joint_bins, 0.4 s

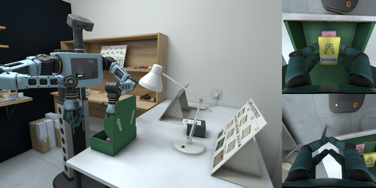R joints 62 68 -77 135 73 -88 -24, 338 -216 894, 1 0 -100, 0 100 0, 0, tips 19 -7 130, 19 6 131, -19 6 131, -19 -8 130. L joints 59 6 -73 81 57 -96 -9, 445 -38 852, 0 0 -100, -21 98 0, 46, tips 19 31 130, 19 -31 131, -19 -31 131, -19 31 131. Torso joints 702. Base. Camera 1084 -568 1212, -63 75 -21, 77 64 1

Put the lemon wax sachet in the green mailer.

128 128 128 128 128 128 128 0 128 128 128 128 128 128 128 128 128 128 128 128 121 129 123 123 122 138 125 71 128 128 128 128 128 128 128 128 128 128 128 128 128 128 128 128
